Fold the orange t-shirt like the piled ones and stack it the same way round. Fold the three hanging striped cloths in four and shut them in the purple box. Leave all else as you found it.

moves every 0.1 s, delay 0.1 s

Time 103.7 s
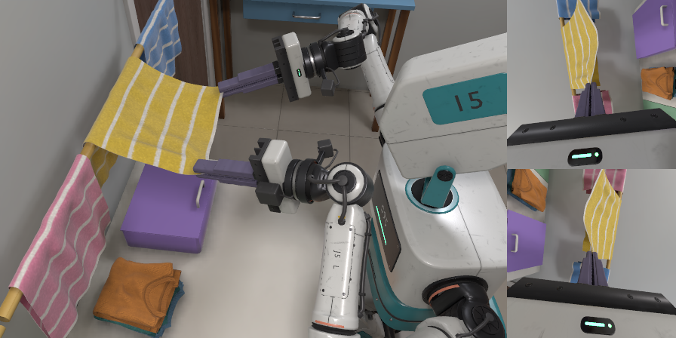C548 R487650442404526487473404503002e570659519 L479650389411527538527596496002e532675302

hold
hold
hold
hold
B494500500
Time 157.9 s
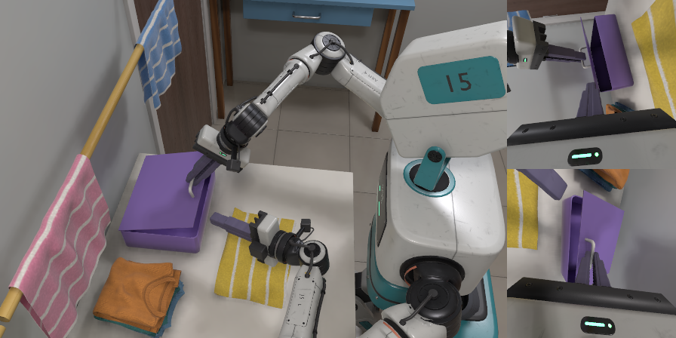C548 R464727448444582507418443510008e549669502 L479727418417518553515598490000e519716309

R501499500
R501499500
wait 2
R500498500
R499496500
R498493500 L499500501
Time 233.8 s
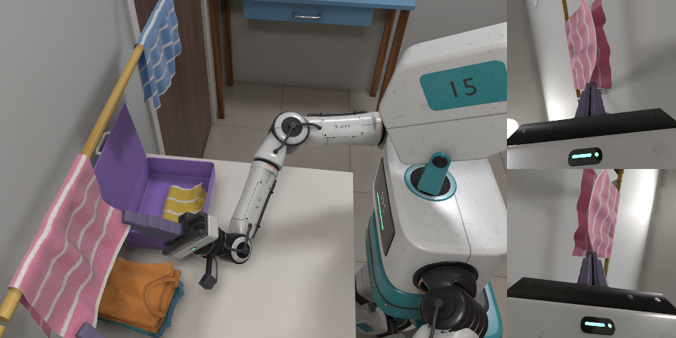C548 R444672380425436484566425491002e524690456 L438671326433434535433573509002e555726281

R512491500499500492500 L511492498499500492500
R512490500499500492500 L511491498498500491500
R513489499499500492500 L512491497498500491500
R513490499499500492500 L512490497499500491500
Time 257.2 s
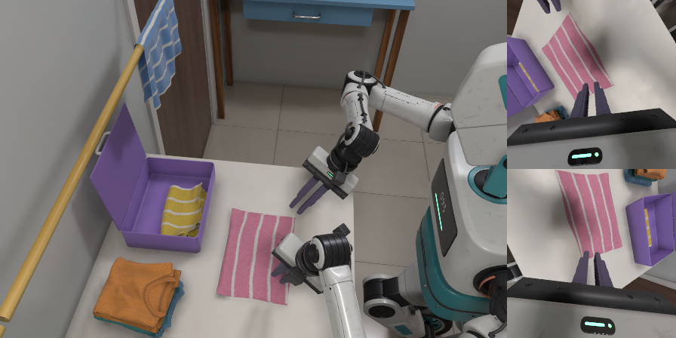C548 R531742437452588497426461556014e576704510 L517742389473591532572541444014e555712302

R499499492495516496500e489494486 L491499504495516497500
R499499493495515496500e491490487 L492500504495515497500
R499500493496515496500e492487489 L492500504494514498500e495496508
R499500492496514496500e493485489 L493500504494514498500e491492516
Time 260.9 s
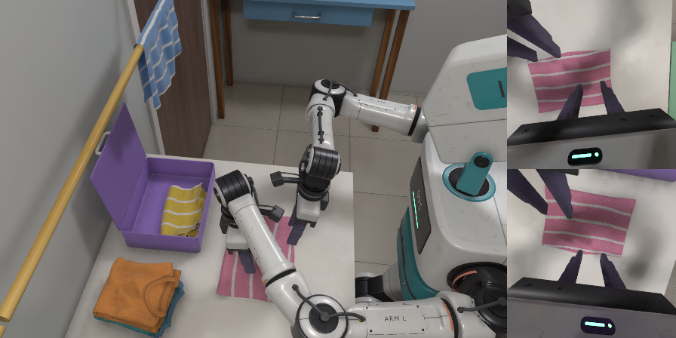C548 R528744419482598502513500599044e550695490 L502744399514599499487500401044e530693336

R516500498 L516500498 B516500500
R515500498 L515500497 B516500499
R515500498 L515500498 B515500499
R515500498 L515500498 B515500500
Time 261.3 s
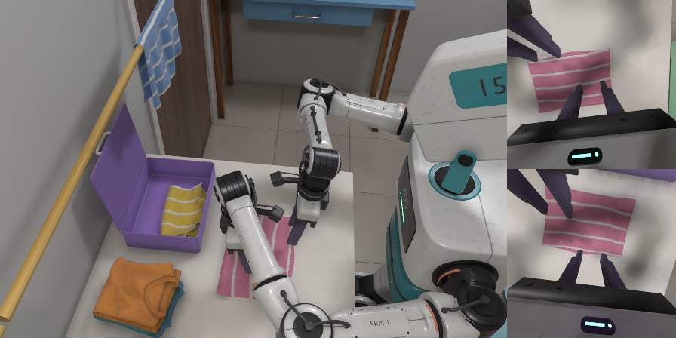C548 R528744419482598502513500599044e543695490 L502744399514599499487500401044e523694333

R514500498 L514500498 B514500500
R513500499 L513500498 B513500500
R512500499 L512500499 B512500500
R511500498 L511500499 B512500500
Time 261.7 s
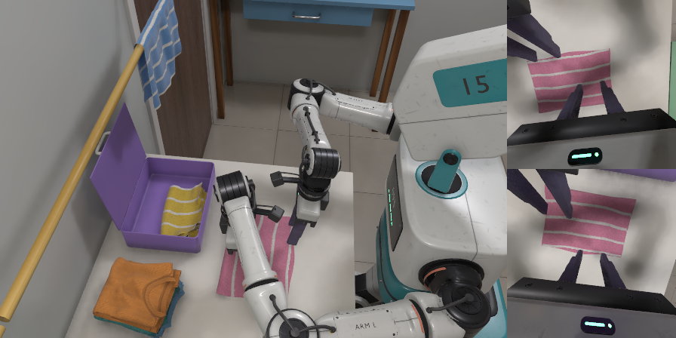C548 R528744419483598502513500599044e537695491 L502745399514599498487500401044e517694331

R510500498 L510500499 B510500500
R508500499 L508500499 B509500500
R507500499 L507499499 B507500500
R505500499 L505500499 B505500500
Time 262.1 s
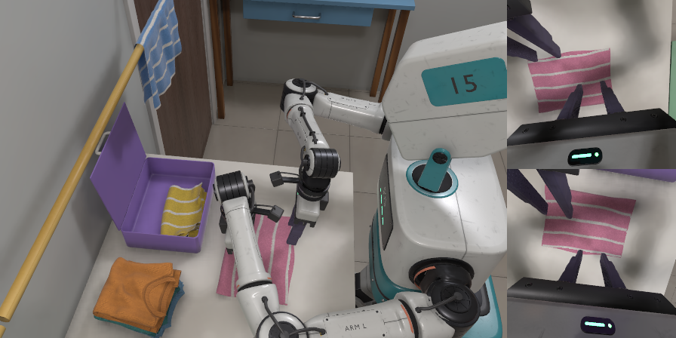C548 R527744419483598502513500599044e532694490 L502745399514599498487500401044e513695330

R504500500 L503500499 B503500500
R502500500 L502500500
hold
hold
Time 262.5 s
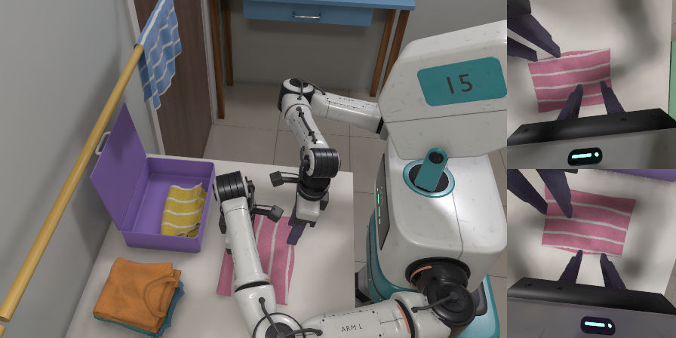C548 R528744419483598502513500599044e531694490 L502745399514599498487500401044e513695330

hold
hold
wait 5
R500502496500500501500e499496497 L491502510500500501500e499491510
R499505492500501502500e498493493 L482505520500501502500e498488519
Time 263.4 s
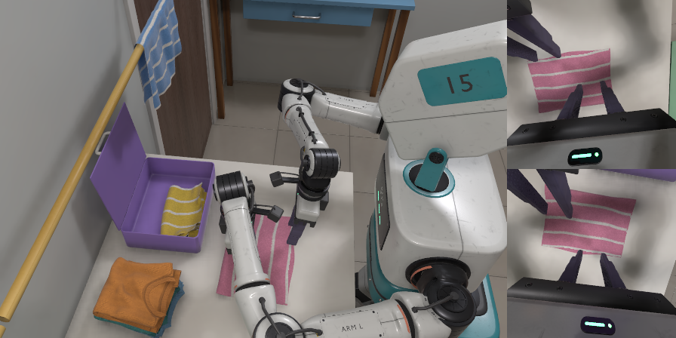C548 R528745418482598502513500599044e531694490 L501745401514599499487500401044e513693332

R499507492500501503500e499491492 L480506522500501502500
R499508492500501503500e499491493 L482507521
R499509493501501502500e498495493 L484508519500501502500
R499510494500501502500e499495493 L486509516501501503500
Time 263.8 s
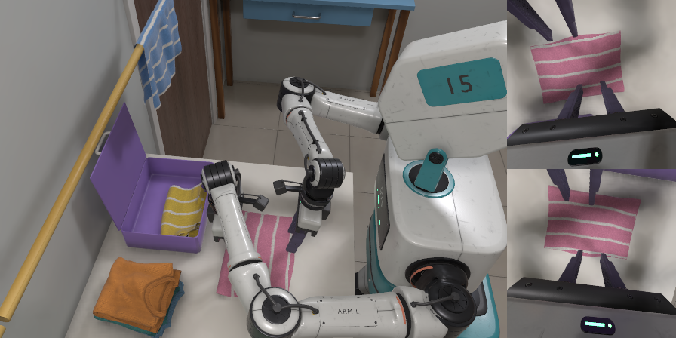C548 R527748414478598503514500599044e530690486 L493748411512599498485500401044e511692343

R500510495500501503500e499495496 L488510514501501503500
R500510496500501503500e500493494 L490510512
R500513496 L492513510500500502500
R499514497500500501500 L493515508
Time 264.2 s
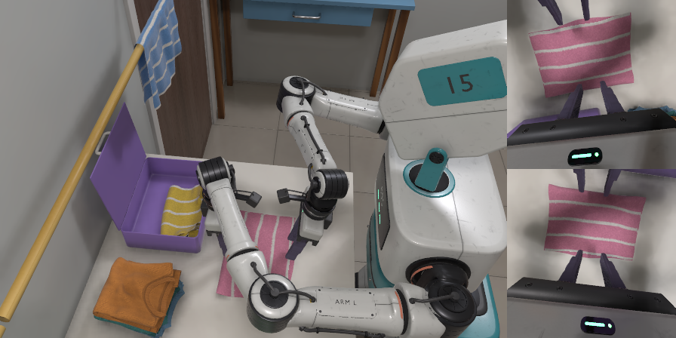C548 R527754412475597504516500599044e530689484 L488754416508600498484500401044e511694348

R499514498500500501500 L494514506501500502500
R500514499500500501500 L497513505
R500512499 L498511503
R500509499 L499510501
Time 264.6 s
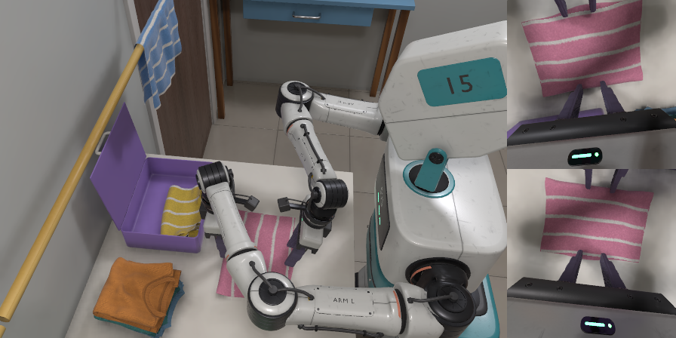C548 R527759412473596504516500599044e529692483 L486759418507600499484500401044e511697350

R500507500 L500507500
R500505500 L500505499
L500503500
R500503500 L500501500
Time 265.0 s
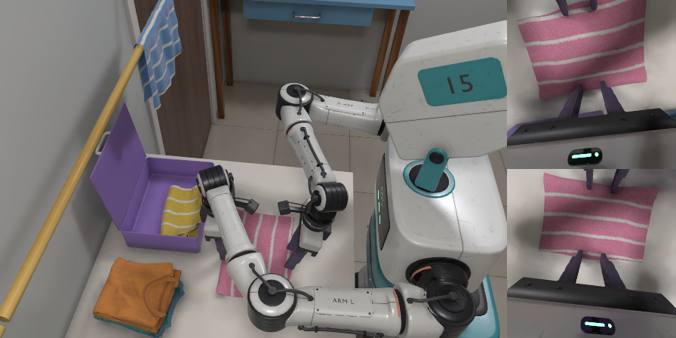C548 R527761412473596504516501599044e529693483 L486761418507600499484500401044e511698350

hold
R500503501501500500493 L500500500500500500492
hold
hold
hold
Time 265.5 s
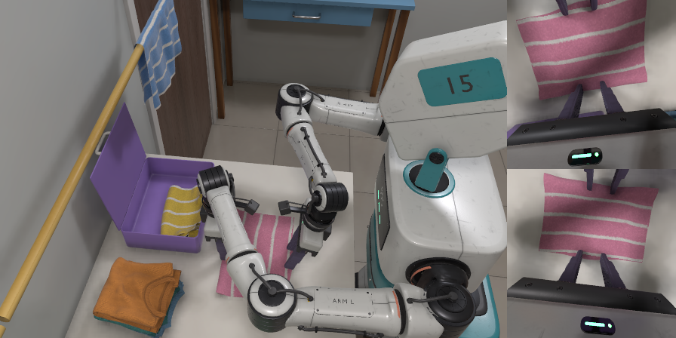C548 R527761412473596504516501599044e529693483 L486761418507600499484500401036e511698350

hold
hold
R500503501501500499493 L500500500500500500494
hold
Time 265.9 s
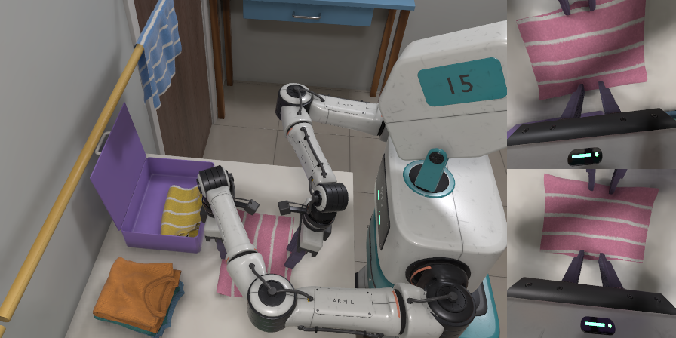C548 R527761411473596504516501599030e529693483 L486761418507600499484500401030e511698350

hold
hold
R501503501501500500493 L500500500500500500492
hold
hold
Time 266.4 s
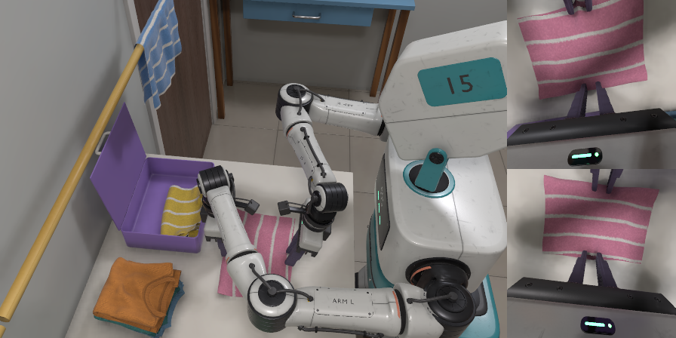C548 R527761411473596504516500599023e529693482 L486761418507600499484500401022e511698350

hold
R500503501500500499494 L499500500500500500495
hold
hold
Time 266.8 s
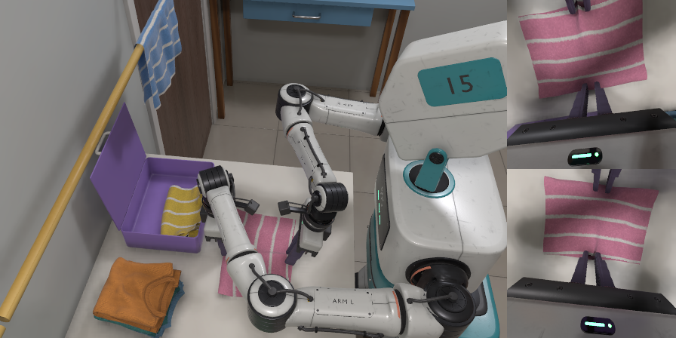C548 R527761411473596503516501599017e529693483 L486761418507600499484500401017e511698350

hold
R500503502501500500495 L500500500500500500495
hold
hold
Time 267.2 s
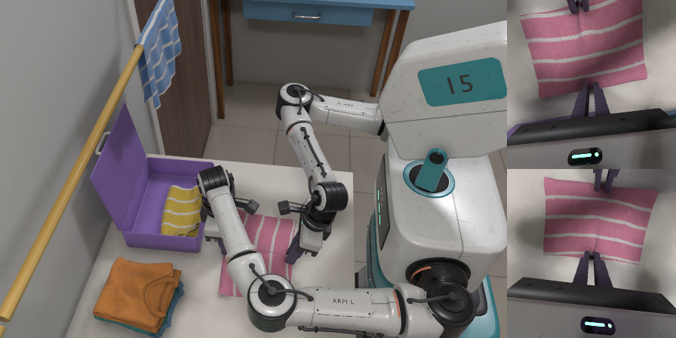C548 R527761411473596503516501599012e529693483 L486761418507600499484500401012e511698350

hold
R501503501501500499494 L500500500500500500494
R501503501501500499494 L500500500500500500494
hold
hold
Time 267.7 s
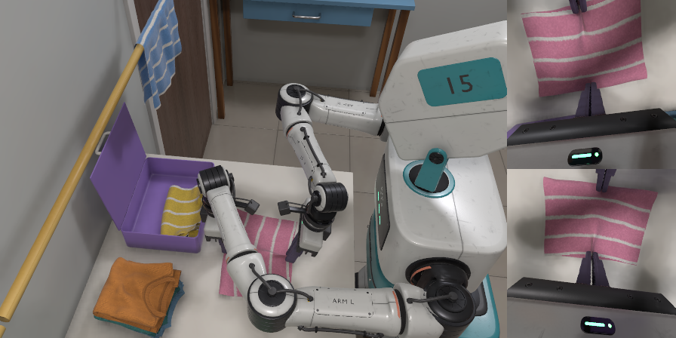C548 R527761412473596504516500599004e529693483 L486761418507600499484500401002e511698350

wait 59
L500498500500500500512
L500496500500500500540
L502493500500500501540
L503493499500500502540
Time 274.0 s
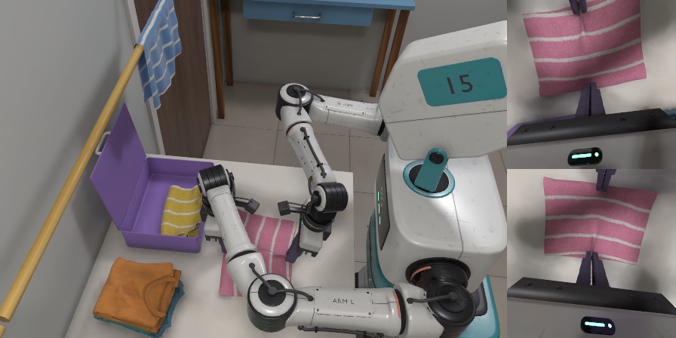C548 R527761412473596504516500599004e529693482 L486760418506600499484500401002e511697349

L503495499500500502534
L503498500
L502502500
L501505500
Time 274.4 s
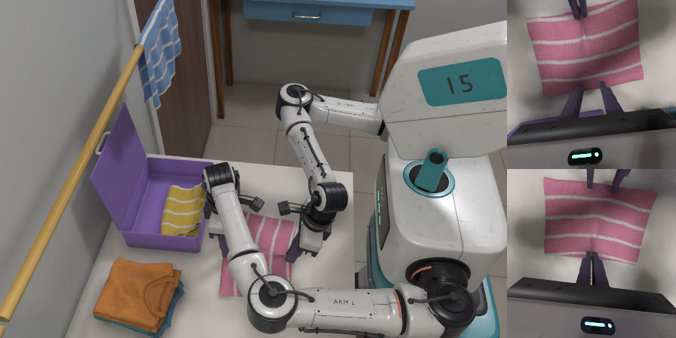C548 R527761412473596504516500599004e529693482 L488758418504600499484500401042e511696348

L500506500
L500506500
L500505500
L499504500
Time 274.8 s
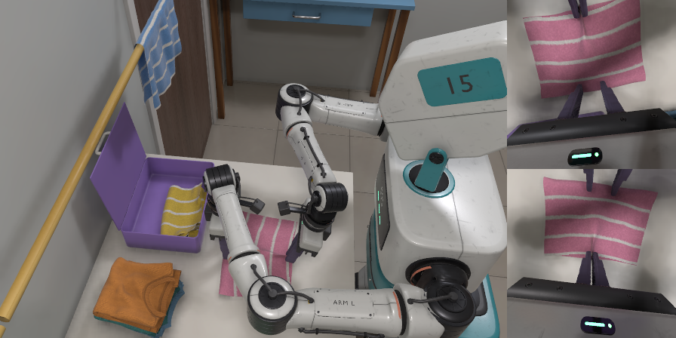C548 R527761412473596504516500599004e529693482 L488761418504600499484500401044e511698348

L499503500
hold
hold
L500500500500500500494
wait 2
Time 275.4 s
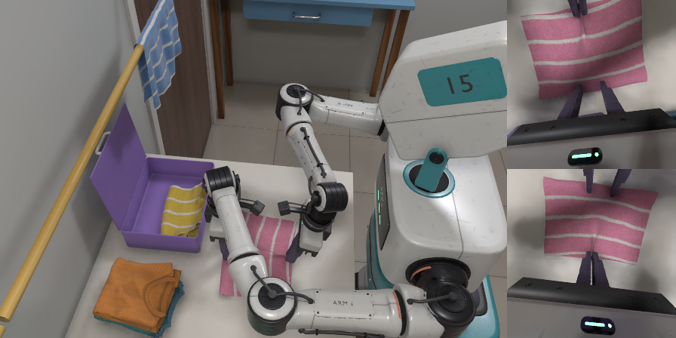C548 R527761412473596504516500599004e529693482 L488761418504600499484500401044e511698348

hold
hold
hold
L500501500500500500494
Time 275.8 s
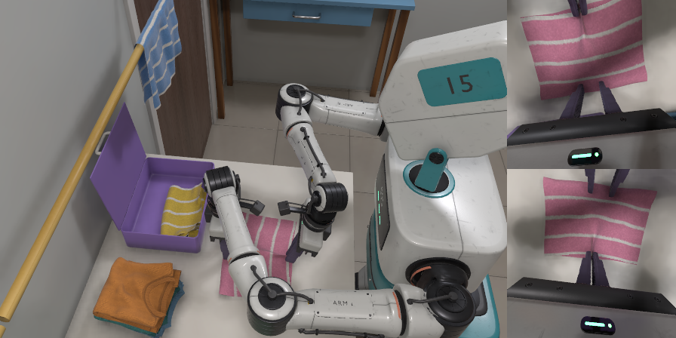C548 R527761412473596504516500599004e529693482 L488761418504600499484500401032e511698348

hold
hold
hold
L500500500500500500494
hold
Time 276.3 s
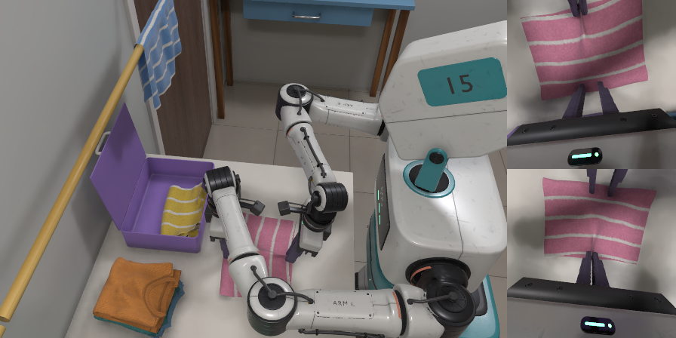C548 R527761412473596504516500599004e529693482 L488761418504600499484500401026e511698348

hold
hold
L500500500500500500494
hold
hold
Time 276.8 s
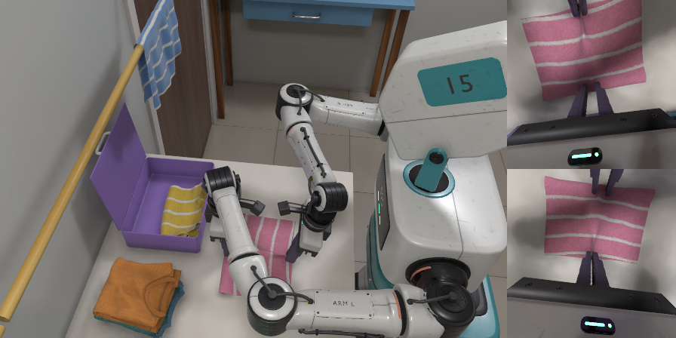C548 R527761412473596504516500599004e529693482 L488761418504600499484500401020e511698348

hold
L500501500500500500494
hold
hold
hold
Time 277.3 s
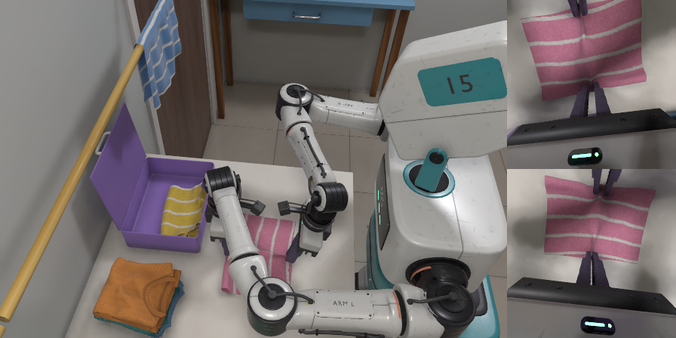C548 R527761412473596504516500599004e529693482 L488761418504600499484500401014e511698348

L500500500500500500493
L500500500500500500493
hold
hold
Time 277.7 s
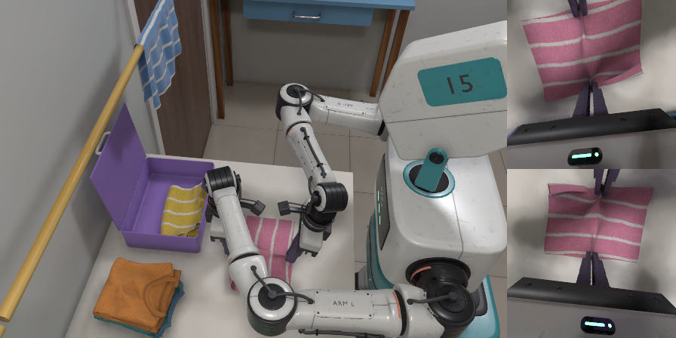C548 R527761412473596504516500599004e529693482 L488761418504600499484500401008e511698348

hold
hold
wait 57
R500498501 L499496500
R500493501 L499491500500500499500
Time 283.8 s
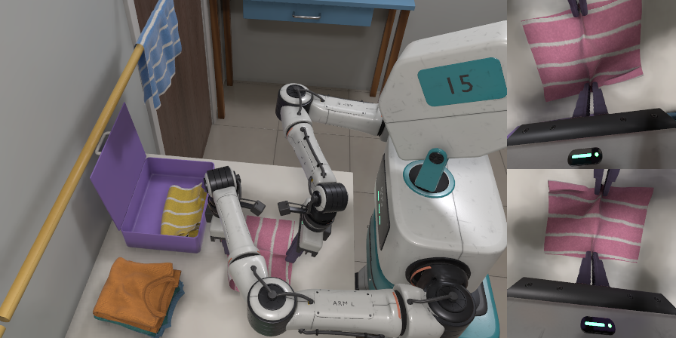C548 R527761412474596504516500599004e529693483 L488761418504600499484500401008e511698348

R500489500 L500488500
R501487500 L500488500500500500495
R500486499 L500487500
R500486500500501499500 L500486500
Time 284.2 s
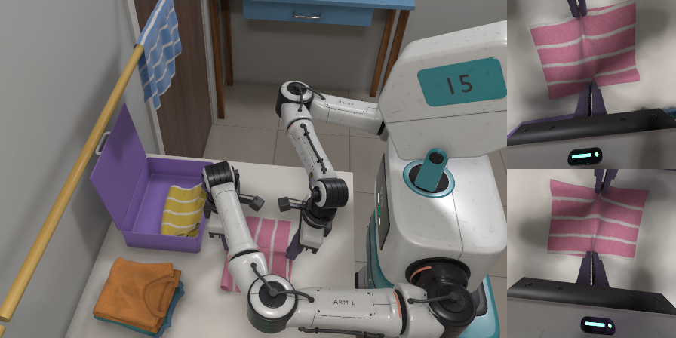C548 R527756412474596504516500599004e530690483 L488756418505600499484500401005e511695348

R500484500 L500484500
R500483501500499500500 L499483500
R499482501 L499482500500499499500
R499481502500498500500 L500481500500498500500
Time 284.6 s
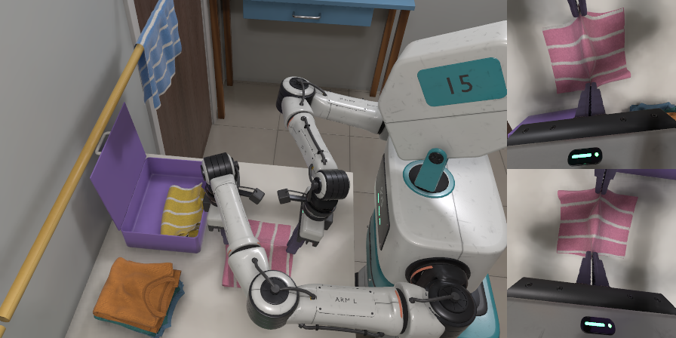C548 R527749412474597504515500599004e530686483 L488749418505600500484500401002e512691349

R500480502500498500500 L499480499500498501500
R499479503501498501500e504484503 L499480499500498501500
R499480504501497501500e506479505 L499480499500497500500
R499480504500496501500e508478508 L499480499500496501500
